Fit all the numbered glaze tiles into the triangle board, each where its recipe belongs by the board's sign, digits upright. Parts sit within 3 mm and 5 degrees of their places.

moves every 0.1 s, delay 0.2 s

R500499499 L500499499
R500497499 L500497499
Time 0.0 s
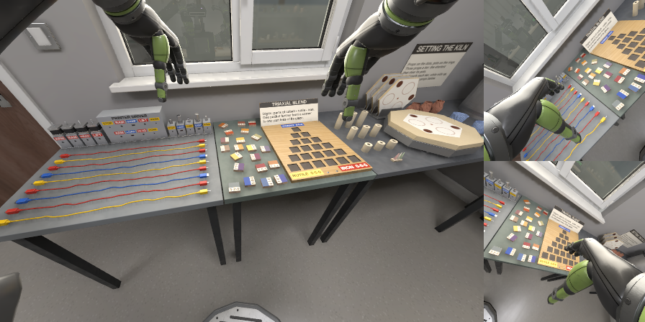C542 R545531333500600500510500600096t515488623i521606624m504606625r487607622l472604602e603513274 L459530347501600499491499400096t515512623i521394624m504394625r487393622l472396602e397518294 E506541

R500491499e500492500 L500491499e500492500
R500483498e500484500 L500483499e500484500
R500476498e500478500 L501476498e501478500
R500472499e498477500 L500472498e502476500
R500474499e499478500 L500474499e502478500
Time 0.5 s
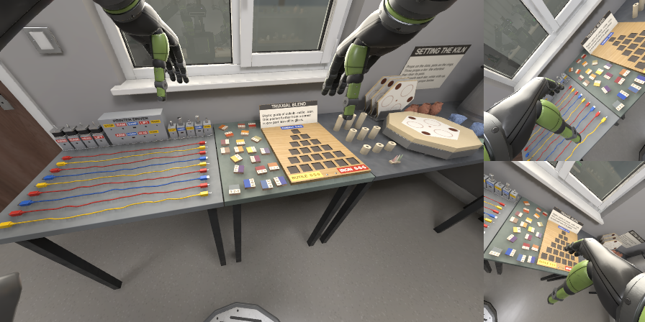C542 R545531333500600499510501600096t515488623i521606624m504606625r487607622l472604602e603514274 L459530348501600499491499400096t515512623i521394624m504394625r487393622l472396602e397519294 E506541

R500479499e500480500 L500478499e500480501
R500480499e501480500 L500479499e500480501
R500478499e500479500 L500478499e500479500
R500479499e500480500 L500479499e500480500
R500480498e500481500 L500480498e500480500
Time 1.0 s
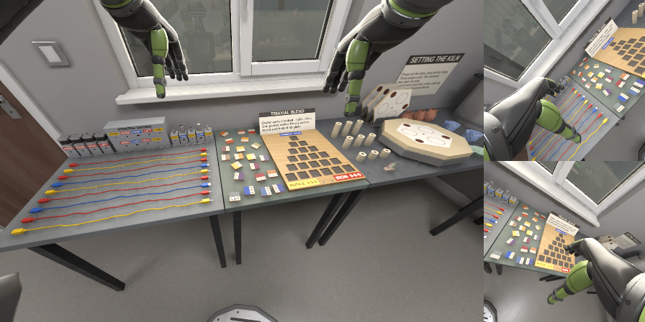C542 R545529333500600499510501600096t515488623i521606624m504606625r487607622l472604602e603514274 L459528347501600499491499400096t515512623i521394624m504394625r487393622l472396602e398519294 E506541

R500481498e501481501 L500480498e500481500
R500484499e502482501 L500484499e498482500
R500491499e502489501 L500492499e498489500
Re501496500 L500498499
hold
